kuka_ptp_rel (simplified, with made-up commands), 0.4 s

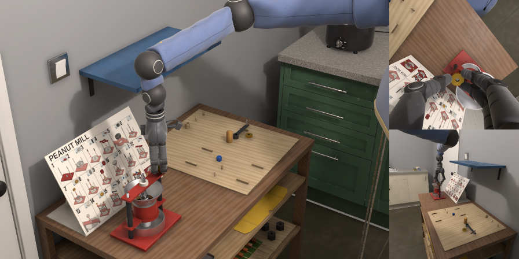R joints 78 28 -89 79 -84 -9 43, 857 -156 1009, -1 0 -100, -13 99 0, 18, tips 0 -16 176, 15 24 178, -15 25 178. Torso joints 921. Base. Camera 715 1521 2129, 1 -86 -51, -100 0 -1

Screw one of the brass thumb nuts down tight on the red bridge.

PTP_REL {A1 -0.40, A2 0.45, A3 0.59, A4 0.92, A5 0.00, A6 -0.23, A7 41.19}
GRIP(3.1)
